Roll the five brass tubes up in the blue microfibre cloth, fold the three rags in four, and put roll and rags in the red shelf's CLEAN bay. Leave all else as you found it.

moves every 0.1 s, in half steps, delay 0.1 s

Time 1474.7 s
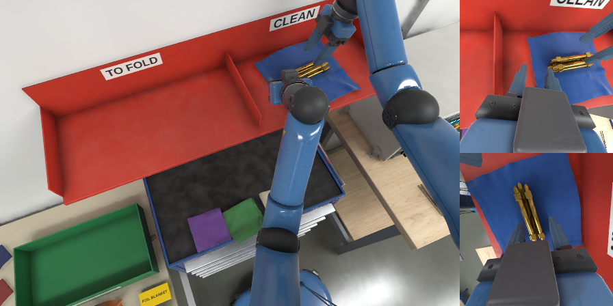C564 R558652401469595492465496593049e593622332 L531649376488561578599501515038e527667272

B512500500
hold
hold
hold
R505492490
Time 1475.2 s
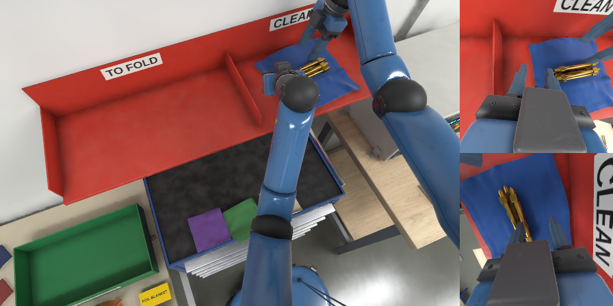C564 R556653406469595492464497593049e591622336 L529650381488562578599500515038e525667277

hold
hold
hold
hold
hold
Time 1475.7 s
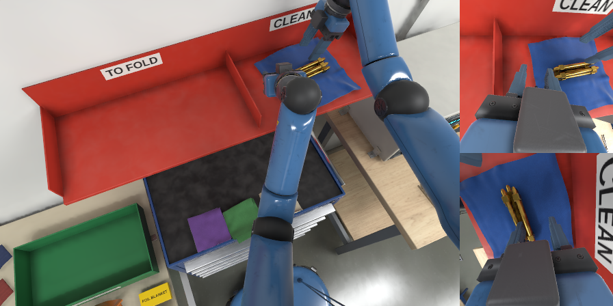C564 R556653406469595492465497593049e591623336 L529650381488562578599500515038e525667277

hold
hold
hold
hold
hold
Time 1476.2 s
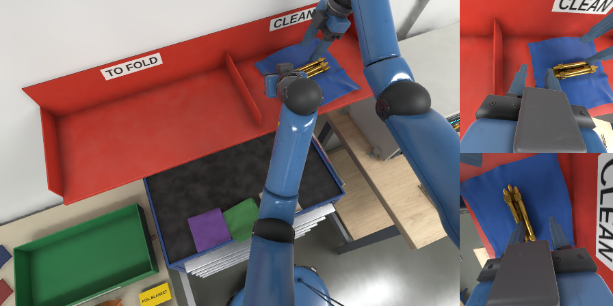C564 R557652405469595492465496593049e591622336 L529649380488561578599501515038e525667277

hold
R500498504500508502489 L500500504
R503496506498516504500 L501496506498498500500
R505494510498522504500 L499494510498496500500
R503494516499526506500 L499496514498496498500
